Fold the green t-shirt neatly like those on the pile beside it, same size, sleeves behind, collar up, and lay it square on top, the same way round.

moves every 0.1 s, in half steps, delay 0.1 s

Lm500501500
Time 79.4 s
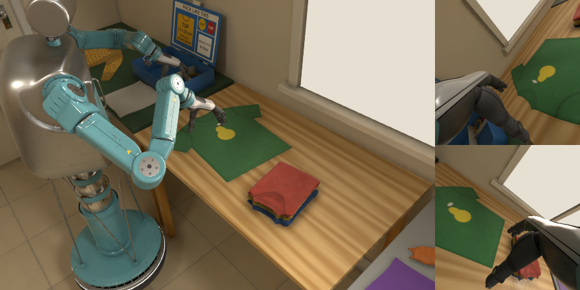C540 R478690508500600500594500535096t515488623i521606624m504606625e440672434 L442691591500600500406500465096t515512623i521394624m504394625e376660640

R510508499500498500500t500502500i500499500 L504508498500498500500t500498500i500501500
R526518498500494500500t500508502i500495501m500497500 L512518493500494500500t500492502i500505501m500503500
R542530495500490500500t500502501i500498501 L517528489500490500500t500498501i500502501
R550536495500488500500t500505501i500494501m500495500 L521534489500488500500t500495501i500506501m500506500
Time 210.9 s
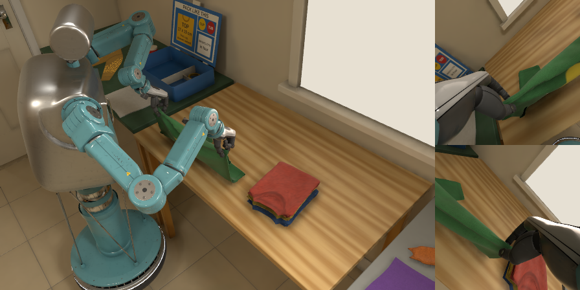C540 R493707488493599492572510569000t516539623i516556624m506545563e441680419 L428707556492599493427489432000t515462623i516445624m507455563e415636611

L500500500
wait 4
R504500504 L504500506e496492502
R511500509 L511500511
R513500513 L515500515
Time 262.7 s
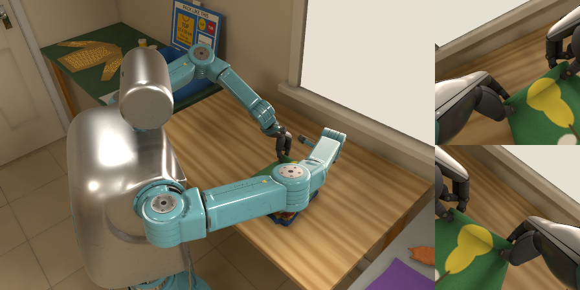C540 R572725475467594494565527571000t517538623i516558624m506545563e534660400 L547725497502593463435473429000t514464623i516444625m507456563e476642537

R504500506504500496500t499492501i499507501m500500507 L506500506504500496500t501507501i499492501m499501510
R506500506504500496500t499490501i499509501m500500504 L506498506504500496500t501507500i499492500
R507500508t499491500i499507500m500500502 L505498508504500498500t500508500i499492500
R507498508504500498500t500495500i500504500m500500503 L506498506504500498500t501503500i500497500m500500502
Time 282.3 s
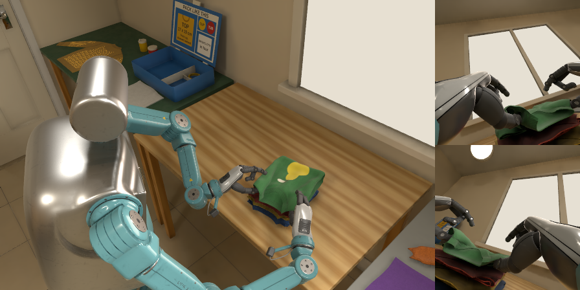C540 R547720440497536593532412535032t515515625i515579626m506544574e482714355 L521717461593536506469588465032t515486624i516421625m506457574e449694514

R483498461 L464500478e476532496
R485498461 L461498483e470534500
R489498461e483504479 L463498487e468532500
R494498466 L467498490e468528500
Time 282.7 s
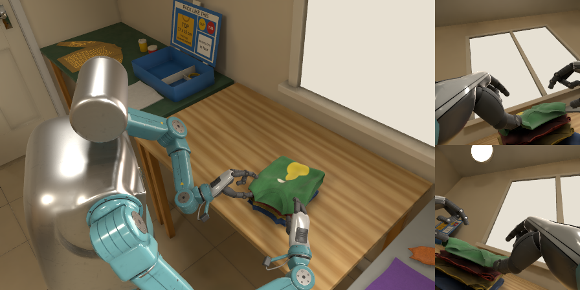C540 R543720432497536593532412535034t515513625i515580626m506544574e478715348 L513717457593536506468588465033t515487624i516420625m506457574e444700513

R497498480 L480500497e480518501
hold
L502500500
hold
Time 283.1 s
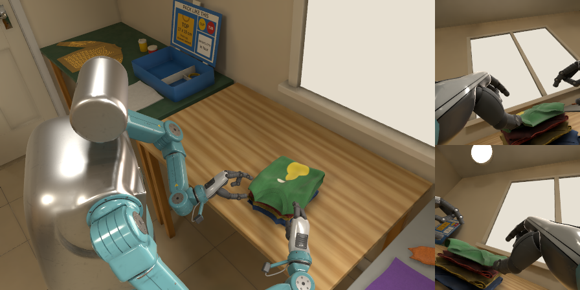C540 R543720428497536593532412535034t515513625i515580626m506544574e476716345 L510717456593536506468588465033t515487624i516420625m506457574e440704513

hold
hold
R506502498496500496500t500501500
R510504495491500491500i500499500
R514504493487500485500
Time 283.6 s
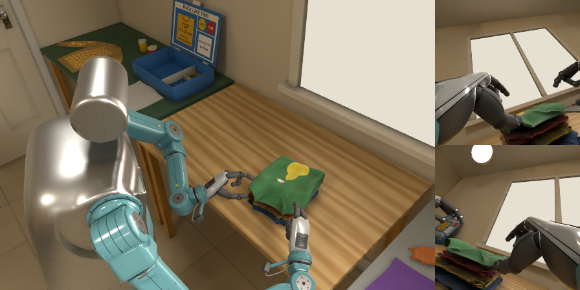C540 R543720428498537593531412536034t515513625i515580626m506544574e476715345 L510716456593535506469588465033t515487624i516420625m506457574e440704513

R516506495485500483500t500501500
R518506499483500481500t501505499i501495499
R516508505483500481500t500502500i500497500
R517508507483500481500t500503500i500496500
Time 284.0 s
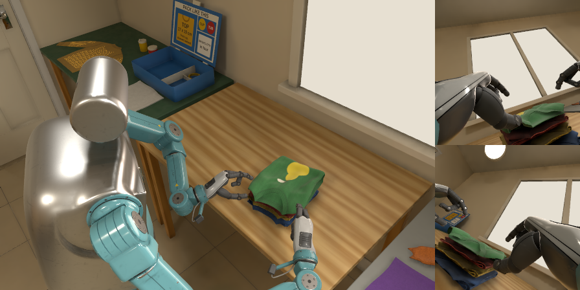C540 R546721427503546589520413545031t515515624i515578626m506544574e480713345 L510716456593535506469588465033t515487624i516420625m506457574e440704513

R515510507483500483500t500507499i500494499m500500498
R515508507487500487500t500501500i500500499m500500501
R511506507489500489500i500502500m500500501
R506502506
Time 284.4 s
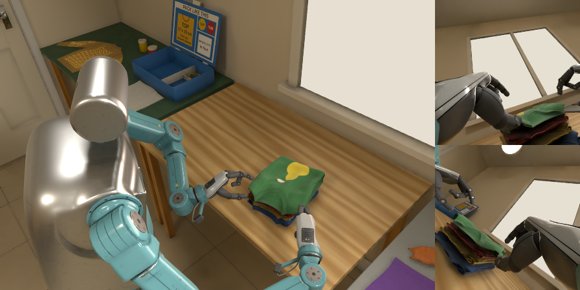C540 R550723428509556583510417555023t515521624i515572625m506544573e483711345 L510716456593535506469588465033t515487624i516420625m506457574e440704513

hold
hold
hold
R502500504 L514490505496502504500
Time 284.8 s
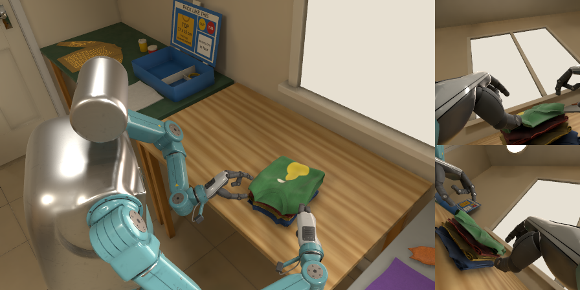C540 R551724429510557581507418557027t515518624i515576625m506544574e484710346 L510716456593535506469588465033t515487624i516420625m506457574e440704513

R507498508 L529480512493504509500
R509498509 L541474515491506513500
R509498509 L545474517489508515500
R509498511 L551476519487508515500e514464525
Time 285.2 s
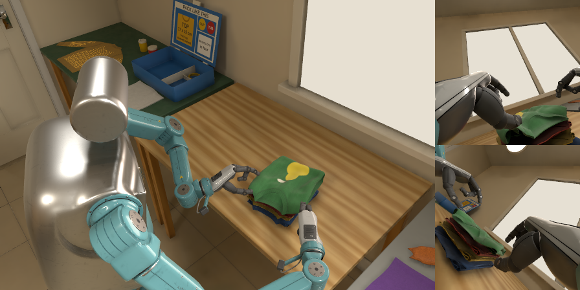C540 R552723430510557581507418557027t515518624i515576625m506544574e485710348 L518712459590543500460583461033t515487624i516420625m506457574e442699517

R511496513 L558480520487508515500e516462523
R513496515 L564488522485508517500e513466519
R513496515 L568498521485508519500e513468515
R513496517 L572508523485510521500e515470511
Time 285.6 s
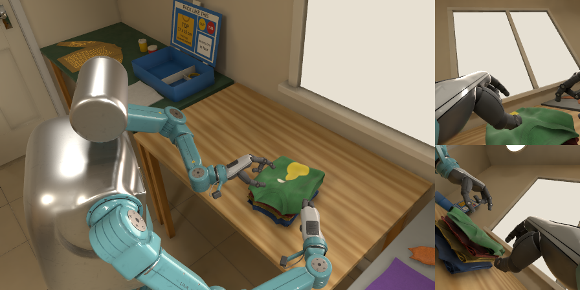C540 R554723433510557581507418557027t515518624i515576625m506544574e487709350 L529710462585552491450574456033t515487624i516420625m506457574e444694520

R513496517 L574514523485510521500e515474507
R511498515 L560520520487508517500e512482501
R511498515 L541522513489504513500e510490497
R509498515 L522524506493502509500
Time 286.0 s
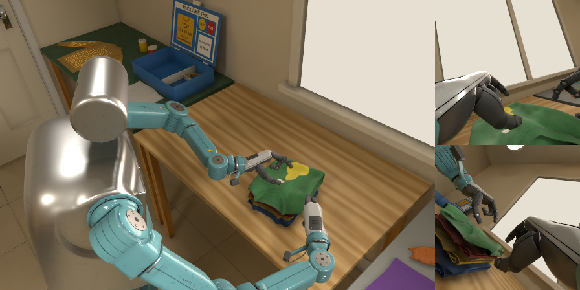C540 R557722436510557581507418557027t515518624i515576625m506544574e490707354 L542714466576561480438562453033t515487624i516420625m506457574e447688522

R509498515 L512524503496502504500
R509498513 L504524502498502502500
R509498513 L502522502498502502500
R507500512 L502522500
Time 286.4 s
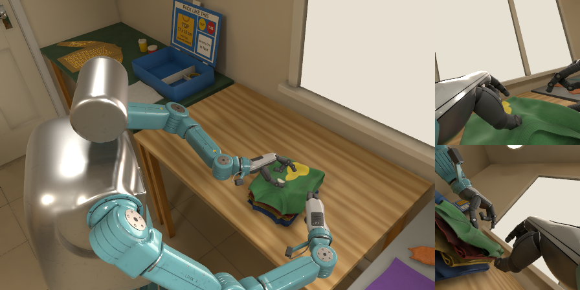C540 R559722440510557581507418557027t515518624i515576625m506544574e492706357 L545718467574563477435559452033t515487624i516420625m506457574e447689521

R505500510 L500518500
L500510500
R502500502 L500506500
Lt499502501
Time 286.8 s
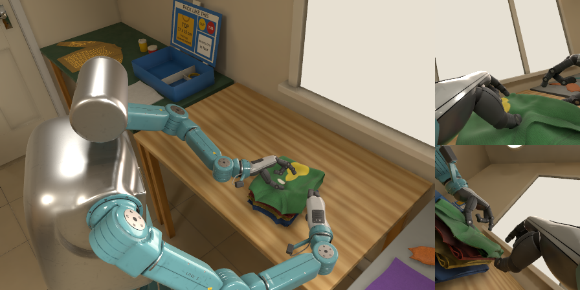C540 R560722441510557581507418557027t515518624i515576625m506544574e493706359 L545721467574563477435558452032t516485624i516420625m506457574e447691520

hold
Lt498503501
Lt498504500
R500500502 L500502502
R496500502 Lt498504500
R494500504 L498502502t498504500
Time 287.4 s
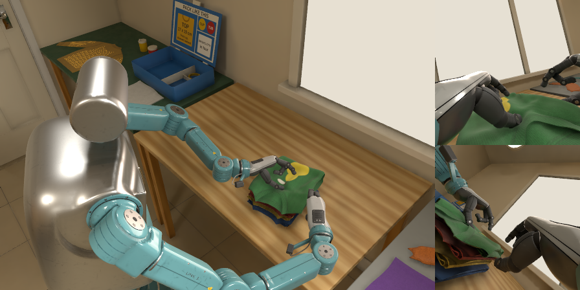C540 R560722441510557581507418557027t515518624i515576625m506544574e493705360 L545721467574564477435558452032t516485624i516420625m506457574e447691520

R492500507 L496502504t497505500
R491500509 L494502506
R489500509 L494502504
R491498509 L494502504
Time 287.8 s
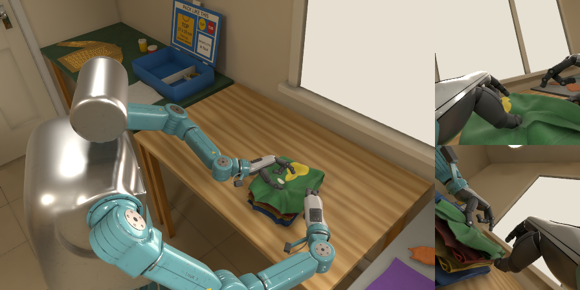C540 R558722443510557581507418557027t515518624i515576625m506544574e492707359 L544721468574563477435558451033t515487625i516420625m506457574e446691521

R492500507 L496502504
R492500507 L496502506
R492500507 L496502504
R494500504
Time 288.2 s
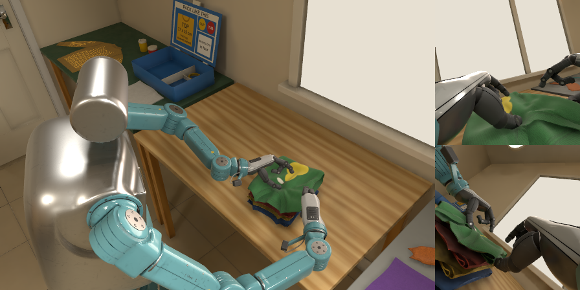C540 R556721444510557581507418557027t515518624i515576625m506544574e491708359 L543721468574564477435558452034t515488625i516420625m506457574e445691522

hold
L500500500t498502500
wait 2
R498500502 L498500502t499501499
R496500504 Le500494504
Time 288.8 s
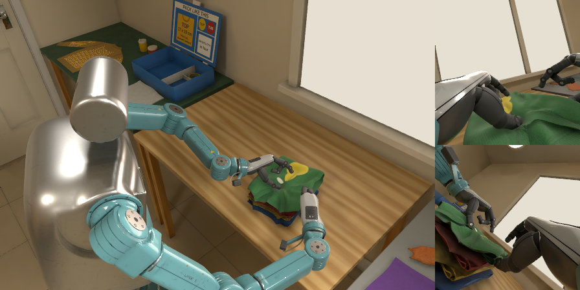C540 R556722445510557581507418557027t515518624i515576625m506544574e490708359 L543721469574564477435558452035t515488625i516420625m506457574e445691522

R496500504 L496502502
R496500504 L496500504t499501500
hold
L500496502t499500500
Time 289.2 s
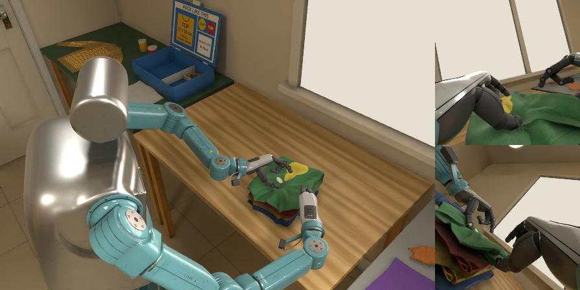C540 R555722446510557581507418557027t515518624i515576625m506544574e490708359 L542721469574564477435558452034t515488624i516420625m506457574e445690523

L500490500
L500482500t499500501
R500500498 L498472500t500500501
R502502496t500499500 L496466498i500499500
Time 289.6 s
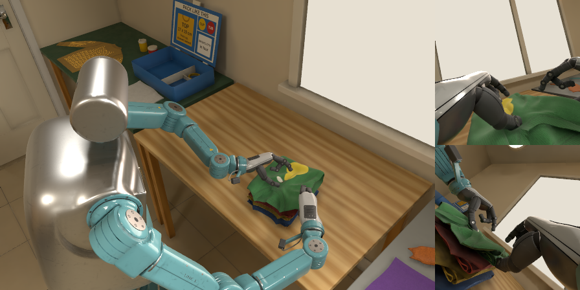C540 R555722446510557581507418557027t515518624i515576625m506544574e490708359 L542719469574564477435558452034t514488624i516420625m506457574e445690523

R505502490t500498500i500501500 L490462497t501501500i499497500e505478512
R511500485t500499500i500501500 L482456495504500500500t501500500i500498500
R514498477t500496500i500504500 L469454492508498501500t501504499i500495500
R514494471t500499500i500501500e509488483 L453458489514498503500t500501500i500499500
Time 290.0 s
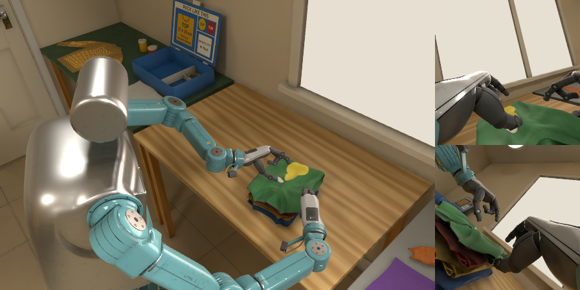C540 R556722443510557581507418557029t515517624i515577625m506544574e490708358 L539710469574564478435559453036t515488625i515418625m506457574e445686526

R513488463496500502500t500494500i500505500 L437464486518498505500t500506500i500495500
R509480457491500509500t500499500i500501500 L425470485520496505500t500501500i499500500e499484510
R501468456487500513500t500494500i500505500 L421478487521496507500t500505500i500495500
R493458454483500515500i500502500 L421484493521498507500t500503500i500498500
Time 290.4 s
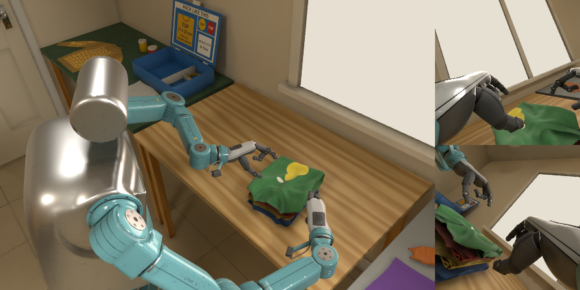C540 R558718434507562578512422561035t515513624i515581625m506544574e492704350 L523702466572569490434563460042t515492624i515414625m506457574e444682529

R489452461483500515500t500494500i500505500 L430490497521500509500t500506500i500494500
R490448469483500515500t501495500 L438492498521500509500e502490504
R491456479485500513500i500505500 L454496499519498509500t500505500i500495500
R491466487489500511500t500492500i500509500 L470498500513498507500t500506500i500495500
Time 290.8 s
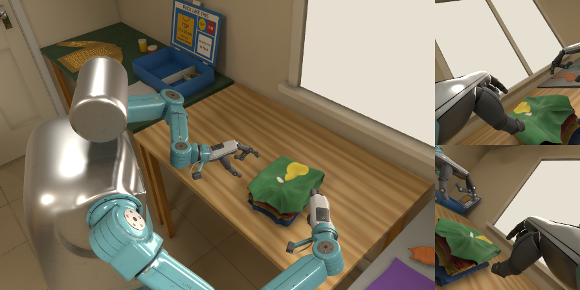C540 R556708427500572569520432571043t515507624i515586625m506544574e494697339 L509701466568574500430564469050t515498625i515409625m506457574e444680530

R493478492494500506500t500491500i500510500 L484500501506500506500
Li500497500
hold
hold
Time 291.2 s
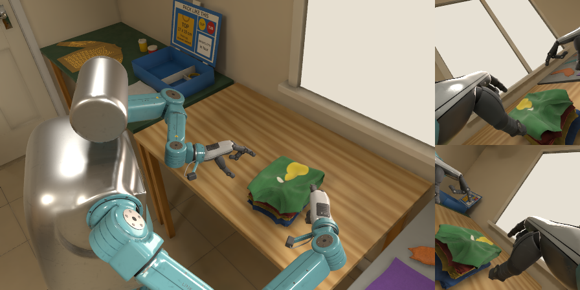C540 R555705426498574567521434572057t515498624i515596625m506544574e495694336 L507701466566575502429564471058t515503624i515404625m506457574e444680530

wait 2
R500508500502500498500
R500516500504500496500t500505501i500496501m500500499
R498522502506500496500t500502500i500498500m500499500
R498524504508500495500t500504500i500496500
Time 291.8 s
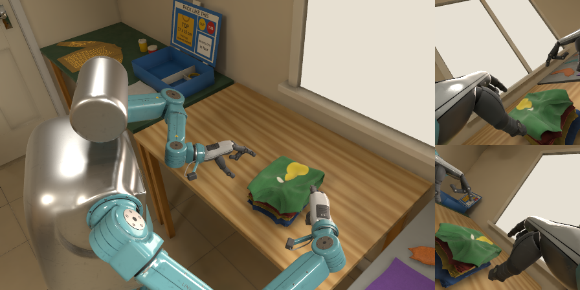C540 R555707426499573569520433571056t515498625i515595626m506544574e494696337 L507701466566575502429564471058t515503624i515404625m506457574e444680530

R498526504508500493500
R498528506507500491500t500504500i500497500
R497528508507500491500t500504500i500496500m500501500
R497532510507500491500t500504500
